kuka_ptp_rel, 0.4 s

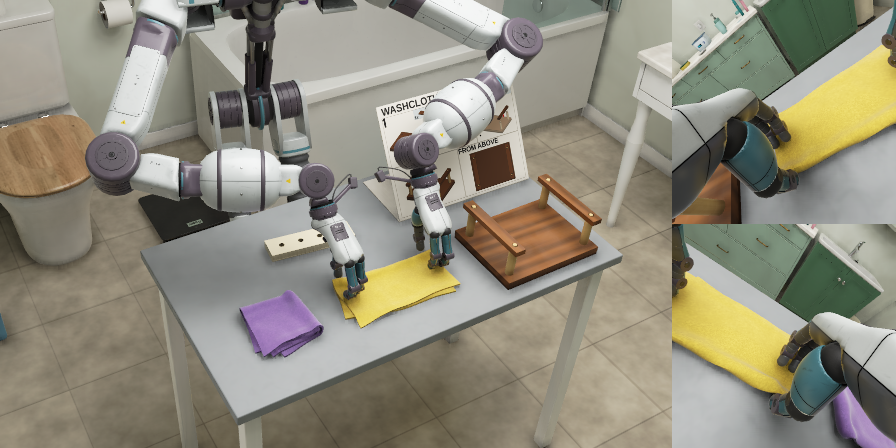R joints 70 33 -85 110 22 -74 74, 616 22 833, 0 0 -100, 99 16 0, 46, tips 21 25 153, 33 91 154, 9 91 155. L joints 61 60 -77 121 21 -71 81, 585 247 835, -1 2 -100, -98 -17 0, 46, tips 22 -25 153, 33 -91 155, 9 -91 154. Torso joints 530. Base. Camera 1981 -495 2221, -72 26 -64, 32 95 2

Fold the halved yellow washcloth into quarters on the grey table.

R: PTP_REL {A1 1.49, A2 0.42, A3 -0.17, A4 1.14, A5 1.43, A6 -0.82, A7 0.19}
R: GRIP(49.4)
R: SET_thumb({thumb_x 0.1, thumb_y -1.2, thumb_z -0.3})
R: SET_index({index_x -0.2, index_y 1.2, index_z -0.3})
R: SET_middle({middle_x -0.3, middle_y 1.4, middle_z -0.4})
L: PTP_REL {A1 0.78, A2 0.80, A3 0.61, A4 1.24, A5 1.62, A6 -0.57, A7 -0.78}
L: GRIP(49.0)
L: SET_thumb({thumb_x 0.1, thumb_y 1.5, thumb_z -0.2})
L: SET_index({index_x -0.1, index_y -1.9, index_z -0.1})
L: SET_middle({middle_x 0.0, middle_y -2.2, middle_z 0.0})
